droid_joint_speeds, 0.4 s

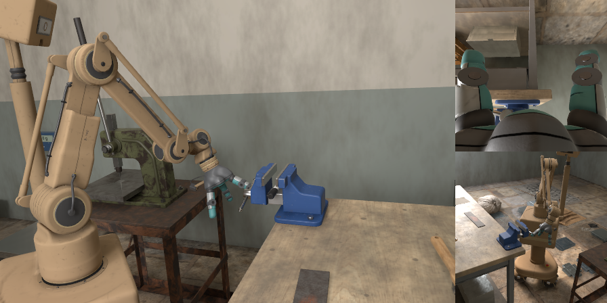R joints -20 22 142 -26 79 9, 521 79 900, 33 -34 -88, 93 28 24, 133, tips 0 -80 120, 70 40 120, -80 46 112. Torso joints 25. Camera 76 -1002 1361, 37 89 -25, 91 -40 -7

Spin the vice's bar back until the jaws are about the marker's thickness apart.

[0.21, -0.60, -0.19, 0.04, -0.09, -0.19, 0.00, 0.000, 0.000, 0.000, 0.000, 0.000, 0.000, 0.007, -0.006, 0.011, 0.000]
